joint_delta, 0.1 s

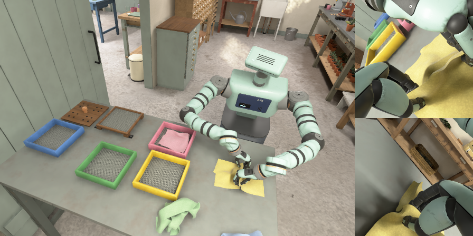R joints 88 42 -54 88 122 -84 -10, 555 -4 37, 0 0 -100, -6 100 0, 0, tips 13 33 103, 18 46 104, 4 46 104. L joints 98 34 -62 58 129 -80 -24, 653 4 37, 0 0 -100, -7 100 0, 0, tips 13 -34 103, 18 -45 105, 3 -47 104. Torso joints 111. Base. Camera 1279 -128 858, -74 -22 -63, -32 95 4

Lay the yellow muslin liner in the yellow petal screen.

R516508506504514490509499t501508497i499495498m500498499 L516502505498508483509500t501491497i500506498m500503499 B500500500
